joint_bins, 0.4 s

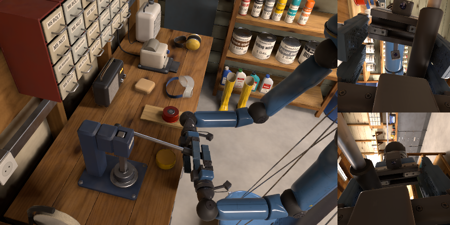R joints -20 25 66 88 -85 -10, 492 167 177, -26 97 -4, 19 1 -98, 94. L joints 19 -1 96 93 -94 -3, 465 116 173, 26 -97 4, -17 0 99, 94. Torso joints 746. Camera 502 807 1084, 11 -69 -71, -97 -23 7

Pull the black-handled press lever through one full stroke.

134 116 168 131 121 171 255 129 121 163 126 128 169 127 130
